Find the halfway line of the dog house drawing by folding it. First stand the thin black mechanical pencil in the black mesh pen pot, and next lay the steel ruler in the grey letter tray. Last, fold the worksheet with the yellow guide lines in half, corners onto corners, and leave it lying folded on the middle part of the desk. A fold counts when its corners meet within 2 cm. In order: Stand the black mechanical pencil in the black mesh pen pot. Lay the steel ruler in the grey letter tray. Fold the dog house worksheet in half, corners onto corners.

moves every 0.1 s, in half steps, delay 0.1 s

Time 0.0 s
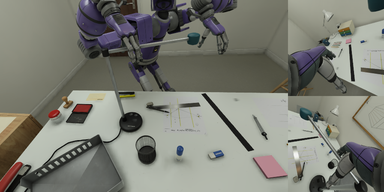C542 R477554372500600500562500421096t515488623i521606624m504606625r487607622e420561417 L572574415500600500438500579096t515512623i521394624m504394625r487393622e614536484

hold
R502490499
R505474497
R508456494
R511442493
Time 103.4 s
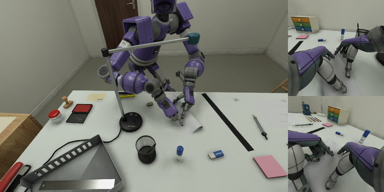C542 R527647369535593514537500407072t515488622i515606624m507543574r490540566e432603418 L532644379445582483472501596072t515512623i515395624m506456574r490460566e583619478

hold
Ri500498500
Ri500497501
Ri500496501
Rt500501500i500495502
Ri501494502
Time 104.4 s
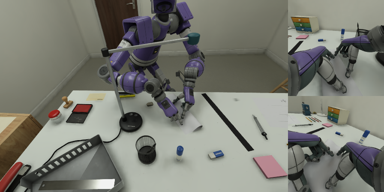C542 R527647369535593514537500407067t515488623i516598626m507543574r490540566e432603418 L532644379445582483472501596072t515512623i515395624m506456574r490460566e583619478

hold
Ri499496501
hold
Ri499497500
Ri499498500
hold
Ri499499500
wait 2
R498504499500500500500 L502496501501498498500
L506486502504494495500e509490492
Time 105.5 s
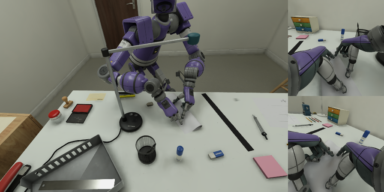C542 R527647369535593514538500407067t515488623i515596626m507543574r490540566e432603418 L532644379445582483472501596072t515512623i515395624m506456574r490460566e583619478

L510478503505488489500e515478486
L511474503506486485500e521466479
L516476503508488481500e522458475
L522486502511494478500e520458475
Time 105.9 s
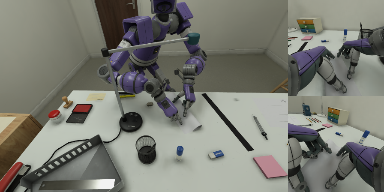C542 R527647369535593513538499407067t515488623i515596626m507543574r490540566e432603418 L534640380454587481464501593072t515512623i515395624m506456574r490460566e586613475

Ri500498500 L525492501511498476500e511464476
L523494501511500478500e509464478
Ri500498501 L519496499508502479500e510462480
L515496500507502483500e510466482
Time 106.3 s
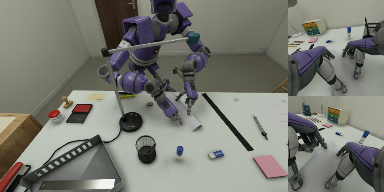C542 R527647369535593513538499407067t515488623i516596626m507543574r490540566e432602418 L539639380469594487462500593072t515512623i515395624m506456574r490460566e589605470

Ri500497501 L508516500505500491500e510476488
R499504502 L504544499e507488496
Ri499498500 L502554499501500498500e501504504
Ri499499500 L500544500e496512505
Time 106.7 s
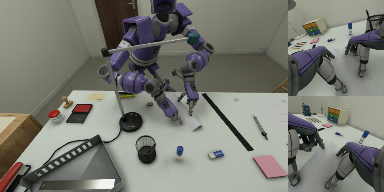C542 R527647369535593513538499407066t515488623i516596626m507543574r490540566e432602418 L541645380475596490463500593072t515512623i515395624m506456574r490460566e590603469

L499524502
Ri499499500 L500510500
Ri499499500 L500486500
L500452500
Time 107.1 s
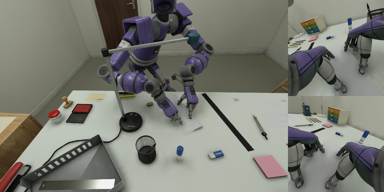C542 R527647369535593513538499407067t515488623i515597626m507543574r490540566e432603418 L541647380475596490463500593072t515512623i515395624m506456574r490460566e590603469

L500444500
L500468500
Ri499500500
hold
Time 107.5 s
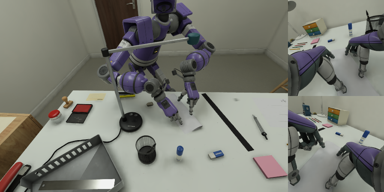C542 R527647369535593513538499407067t515488623i515597626m507543574r490540566e432603418 L541639380475596490463500593072t515512623i515395624m506456574r490460566e591601468

hold
Ri500500499
Ri500500499
Ri500501500
Ri500499501
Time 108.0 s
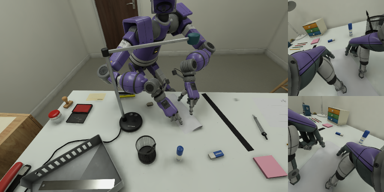C542 R527647369535593513538499407067t515488623i516597625m507543574r490540566e432603418 L541639380475596490463500593072t515512623i515395624m506456574r490460566e591601468

Ri500498501
hold
hold
L500500500
hold
hold
Ri499499500
hold
hold
hold
hold
Ri499498500
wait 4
Ri500497501
hold
Ri500496501
hold
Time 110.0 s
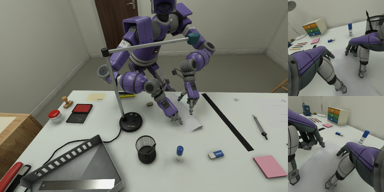C542 R527647369535593513538499407066t515488623i515596626m507543574r490540566e432603418 L541639380475596490463500593072t515512623i515395624m506456574r490460566e591601468

hold
hold
hold
Ri499497500
hold
hold
hold
Ri499497501
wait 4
Ri500498500
hold
Ri500499500
hold
R500502500498500499500 L498502508
R499500502494500498500 L494502525498502499500
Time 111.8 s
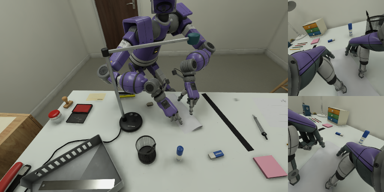C542 R527647369535593513538498407066t516488623i516596626m507543574r490540566e432603418 L541639381475596490463500593072t515512623i515395624m506456574r490460566e591601468

R499498502493500496500 L491506543e522512523
Rt499500500i499505499 L488508555e523514528
R500502500500500500500i500509498 L488514548e516516524
R501504498503500503500i500509498 L493526525e506518516
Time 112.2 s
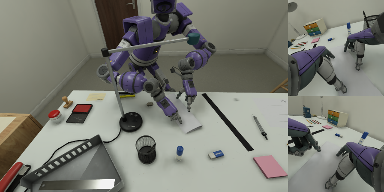C542 R527647369537592510538495407068t516488623i515598626m507543574r490540566e431602419 L539641389475596488464502593072t515512623i515395624m506456574r490460566e595604473

R501504498506500502500 L498532506e500514508
L498528499
R500502500500500500500i500501500 L498520499
L500512500
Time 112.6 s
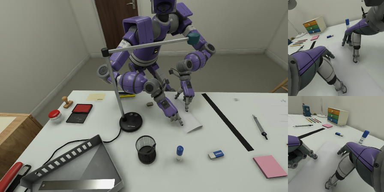C542 R526647369536592513538498407071t516488623i515605624m507543574r490540566e432602419 L539646391475596489464501593072t515512623i515395624m506456574r490460566e594606474

Rt498500499
L501504498
Rt498501500 L501502498
Rt499504501
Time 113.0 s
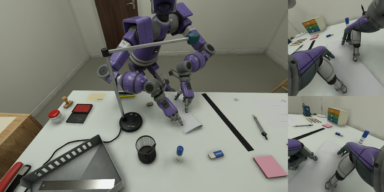C542 R527647369536593513537498407071t515487622i515604624m507543574r490540566e432603419 L539647391475596489464501593072t516513622i515395624m506456574r490460566e594607475

Rt499505502
Rt499506501
Rt499504501 Lt499499500
hold
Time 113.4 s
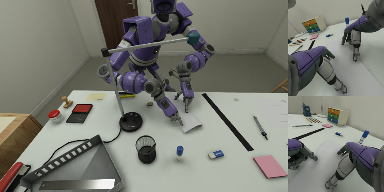C542 R526647369536593513538498407070t515489623i515604624m507543574r490540566e432602419 L539647391475596489464501593072t516513622i515395624m506456574r490460566e594607475

Lt499499500
Lt499498500
Lt499497501
Lt500496501
Lt500496501
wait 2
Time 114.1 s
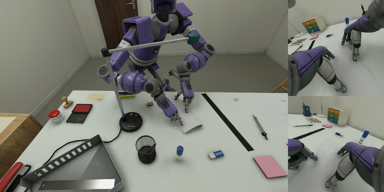C542 R526647369536593513538498407069t515490623i515604624m507543574r490540566e432602418 L539647391475596489464501593070t515510623i515395624m506456574r490460566e594607475

hold
L500502500
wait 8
Lt500499500
hold
hold
hold
hold
Lt500498500
hold
Lt500498501
hold
hold
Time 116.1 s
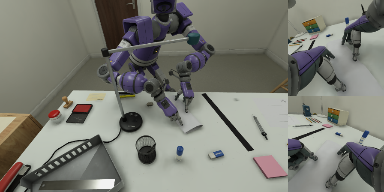C542 R526647369536593513538498407069t515490623i515604624m507543574r490540566e432602418 L539647391475596489464501593068t516509623i515395624m506456574r490460566e594607475

hold
Lt500499500
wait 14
L501486498
L499472504499500502500t499499500
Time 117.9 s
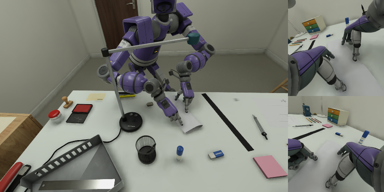C542 R526647369536593513538498407069t515490623i515604624m507543574r490540566e432602418 L539647391475596489464501593068t516508623i515395624m506456574r490460566e594606474

L491472529t499501500
L486488554t499504500
L489510545t500504500
L495526517e503510511
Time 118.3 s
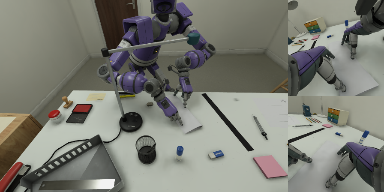C542 R526647369536593513538498407069t515490623i515604624m507543574r490540566e432602418 L537643399474596489464501593071t515512623i515395624m506456574r490460566e597608478

L499528502
L501518498
L500510500
L500500500
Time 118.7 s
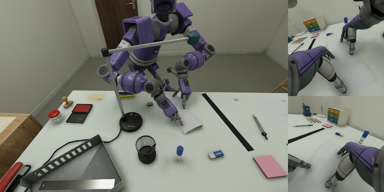C542 R527647369536593513538498407069t515490623i515604624m507543574r490540566e432602418 L537647399474596489464501593072t515512623i515395624m506456574r490460566e597609478

L500484500
L502466494
L512466466
L525480437e492472471
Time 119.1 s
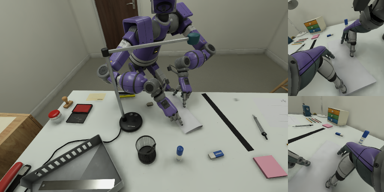C542 R526647369536593513538498407069t515490623i515604624m507543574r490540566e432602418 L538642397474596489464501593072t515512623i515395624m506456574r490460566e597607476

L532494420e487470467
L531500424
L521516450
L510532482
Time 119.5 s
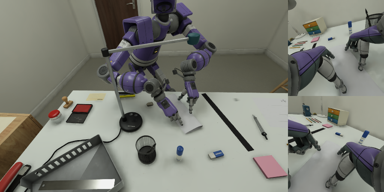C542 R526647369536593513538498407069t515490623i515604624m507543574r490540566e432602418 L543643382474596490464500593072t515512623i515395624m506456574r490460566e593602471

L501534498
L500524500
hold
L500500500
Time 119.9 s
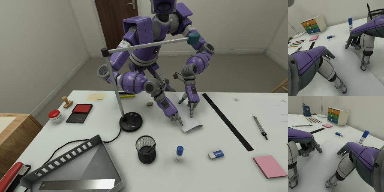C542 R526647369536593513538498407069t515490623i515604624m507543574r490540566e432602418 L543647382474596489464501593072t515512623i515395624m506456574r490460566e592604471

L500480500
L502458494
L512460466e494468477
L518482441e483458466
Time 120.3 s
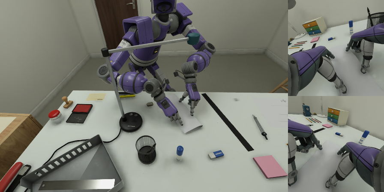C542 R526647369536593513538498407069t515490623i515604624m507543574r490540566e432602418 L544641380474596489464501593072t515512623i515395624m506456574r490460566e592601469

L515514450e485466473
L506538479e493484488
L502538499e501496498
L502526501e502496499
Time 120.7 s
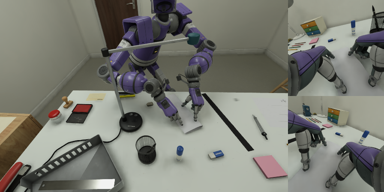C542 R527647369536593513538498407069t515490623i515604624m507543574r490540566e432602419 L546646373474596489464501593072t515512623i515395624m506456574r490460566e590597466

R500502500
L500500500
L500478500
L502458494
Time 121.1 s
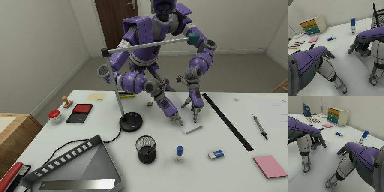C542 R527647369536593513538498407069t515490623i515604624m507543574r490540566e432602418 L546645373474596489464501593072t515512623i515395624m506456574r490460566e591595465

L515462469e493468481
L524484447e478460470
Rt499502500 L522514454e473478477
L508536481e481506492
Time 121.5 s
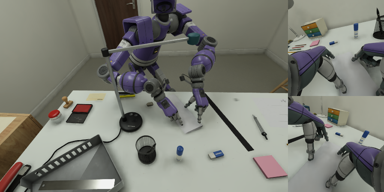C542 R526647369536593513538498407069t515490623i515604624m507543574r490540566e432602419 L549642365474596489464501593072t515512623i515395624m506456574r490460566e587589461

L502538499e489516501
L500526500
hold
L498500499
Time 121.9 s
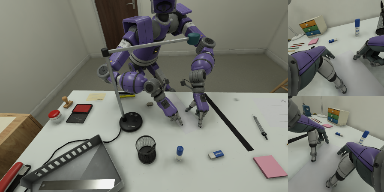C542 R526647369536593513538498407068t515491623i515604624m507543574r490540566e432602419 L550647365474596489464501593072t515513623i515395624m506456574r490460566e586591461

L499478502
L500460500
L500464500
hold
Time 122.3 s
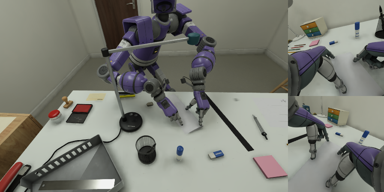C542 R526647369536593513538498407068t515491623i515604624m507543574r490540566e432602419 L549642365474596489464501593072t515512623i515395624m506456574r490460566e587589461

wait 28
Rt499502500
Rt500502500
hold
Rt499501500
Rt499501500
hold
hold
hold
hold
hold
hold
hold
hold
hold
hold
hold
R500490500 L507488506
R500478500 L512478516499500504500
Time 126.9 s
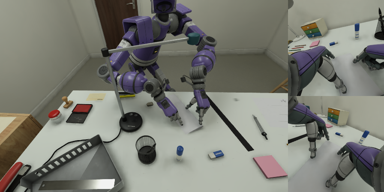C542 R526647369536593513538498407067t516491623i515604624m507543574r490540566e432602418 L549641365474596489464501593072t515512623i515395624m506456574r490460566e588589461

R494462500498500501500t499498501 L523474534496500507500
R485454502498500506500t500496500 L531478551497500510500e568500545
R472448502497502510500 L539480564497500511500e577500556
R461446505496502513500 L542478569496500513500
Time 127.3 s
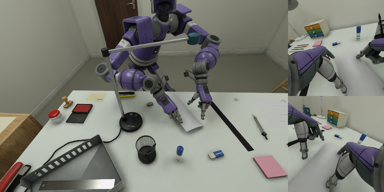C542 R524639369533594512537498407070t515489623i515604624m507543574r490540566e429595417 L555636373469594487464501593072t515512623i515395624m506456574r490460566e601589470

R458454506498500514500t500499500 L542480569496500513500
R465462504498500512500 L541480566496500513500
R474472503497500510500 L537484559498500512500
R480478503498500508500 L533484552499500510500
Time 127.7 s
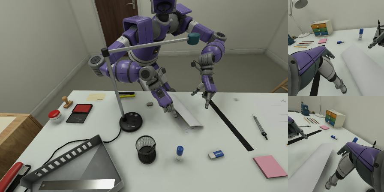C542 R516630370524597509537499407071t515488623i515604624m507543574r490540566e424583416 L564632388460590484463501593072t515512623i515395624m506456574r490460566e614590484

L524488538498502508500e531492543
R496496501 L517492526498502506500
L509498513
hold
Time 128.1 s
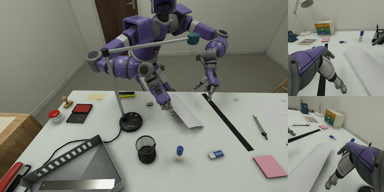C542 R514628371523597509537500407071t515488623i515604624m507543574r490540566e423579416 L568630394456588483464500593072t515512623i515395624m506456574r490460566e619589491

hold
hold
hold
hold
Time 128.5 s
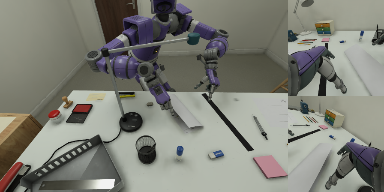C542 R514628371523597509537500407071t515488623i515604624m507543574r490540566e423579416 L568630394456588483464500593072t515512623i515395624m506456574r490460566e619589491

hold
L493500504501500498500t500493501i500505501
L483500507501500496500
L474502511502500494500t500493501i500505501
L471504514504500493500i500501500
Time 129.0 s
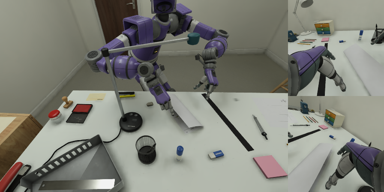C542 R514628371523597509537500407071t515488623i515604624m507543574r490540566e423579416 L564630396459590484464500593060t515505624i515405627m506456574r490460566e618590490

L468504516505500491500i500499499
L468504516505500491500
L466504515503500490500i500496498
L468504516503500490500t500499499
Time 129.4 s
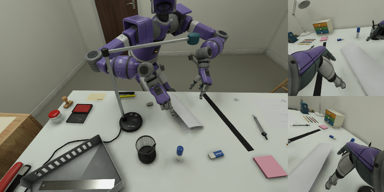C542 R514628371523597509537500407071t515488623i515604624m507543574r490540566e423579416 L559631399464592486464500593057t515503625i515407627m506456574r490460566e616590487

L468504516504500493500t500496500i500492498
L466504515504500493500t500495500i500491498
L466506515505500491500t500495500e485496479
L466506515503500490500t500496500e486492477
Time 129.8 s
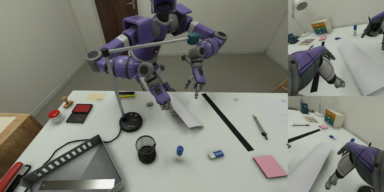C542 R514628371523597509537500407071t515488623i515604624m507543574r490540566e423579416 L552632402470595488464500593056t515498625i515399625m506456574r490460566e614591483

L468504516502500492500t500496500e485496479
L468504516504500493500t500496500
L468506516504500493500t500496500
L467508513502500492500t500496500
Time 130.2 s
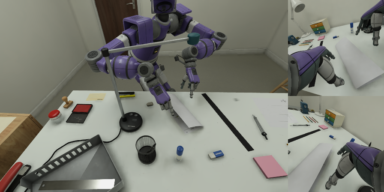C542 R514628371523597509537500407071t515488623i515604624m507543574r490540566e423579416 L546633406475596490463500593052t516494625i515398625m506456574r490460566e610590479

L467510513502500494500t500496500
L469510514504500495500
L469510514504500495500t499497500
L469510514502500494500t500497500
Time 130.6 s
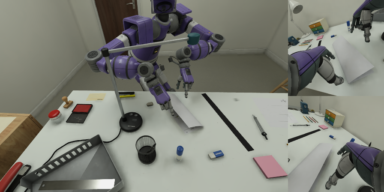C542 R514628371523597509537500407071t515488623i515604624m507543574r490540566e423579416 L540635409479598492463500593048t515490625i515398625m506456574r490460566e606592475

L470514510t500497500
L472518508t500497500
L477516506e486506490
L482512505t500498500
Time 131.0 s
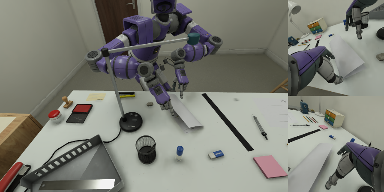C542 R514628371523597509537500407071t515488623i515604624m507543574r490540566e423579416 L534638411481598492463500593044t515486625i515398625m506456574r490460566e602594473

L491506502t500498500
hold
Lt500498500
hold
L500500500
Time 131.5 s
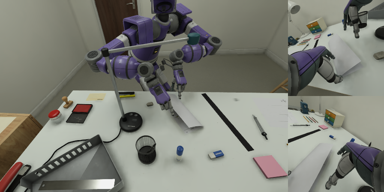C542 R514628371523597509537500407071t515488623i515604624m507543574r490540566e423579416 L533639411481598492463500593041t515483625i515398625m506456574r490460566e601595472

Lt500499500
Lt500499500
hold
Lt500499500
Li500504501
Lt500502500i500502501
Lt500499500i500504500
Li500503500
Li500501499
hold
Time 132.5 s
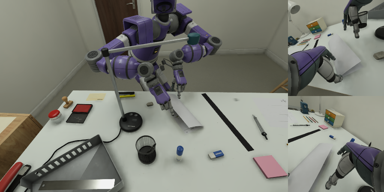C542 R514628371523597509537500407071t515488623i515604624m507543574r490540566e423579416 L533639411481598492463500593036t515483625i515407627m506456574r490460566e601595472

Lt500499500
hold
Lt500498500i500494498
Lt500498500i500491498
Lt500498500
Lt500498500
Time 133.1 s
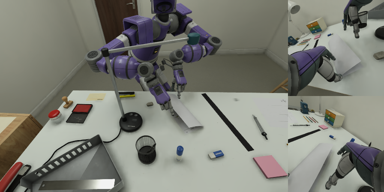C542 R514628371523597509537500407071t515488623i515604624m507543574r490540566e423579416 L533639411481598492463500593037t515480625i515400626m506456574r490460566e601595472

Lt500498500
Lt500498500
Lt500498500
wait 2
Lt500499500
Lt500503500
Lt500499499i500505501
Lt500501500i500501500
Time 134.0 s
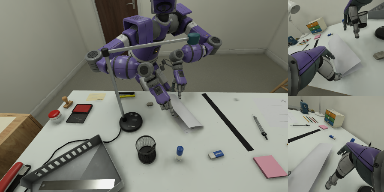C542 R514628371523597509537500407071t515488623i515604624m507543574r490540566e423579416 L533639411481598492463500593036t515478625i515399625m506456574r490460566e601595472

Lt500499500i500502500
hold
hold
Lt500499500
Lt500498500
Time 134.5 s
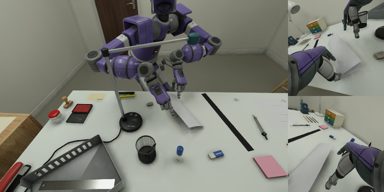C542 R514628371523597509537500407071t515488623i515604624m507543574r490540566e423579416 L533639411481598492463500593030t515477624i516407627m506456574r490460566e601595472

Li500491498
Lt500498500
Lt500498500
Lt500498500
Lt500498500
Lt500498500
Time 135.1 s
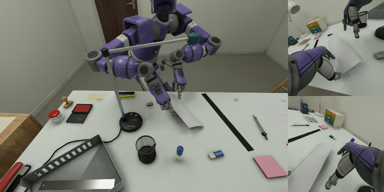C542 R514628371523597509537500407071t515488623i515604624m507543574r490540566e423579416 L533639411481598492463500593030t515473624i516399625m506456574r490460566e601595472

hold
Lt500498500
hold
hold
Lt500499500
Lt500499500
Lt500498500
hold
Lt500498500
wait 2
Lt500499500
hold
Lt500499500
Lt500499500
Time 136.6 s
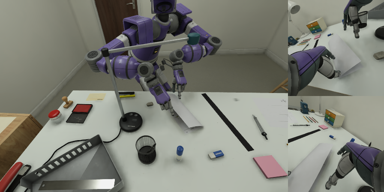C542 R514628371523597509537500407071t515488623i515604624m507543574r490540566e423579416 L533639411481598492463500593025t515467624i516399625m506456574r490460566e601595472

Lt500500499i499503501
Lt501495498i500509502m500500498r500500498
Lt500499500i500503500m500501500r499500500
Lt500501501i500501499m500500501r500500501
Li499500499m500500501
Lt500501500i500503499
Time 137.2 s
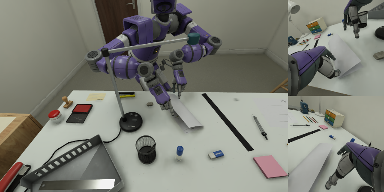C542 R514628371523597509537500407071t515488623i515604624m507543574r490540566e423579416 L533639411481598492463500593021t515467624i515404626m506457574r490460566e601595472

Lt500498500i500504500
Li500504500
Li500505500
Lt500498500
Li500504500
Lt500498500i500505500
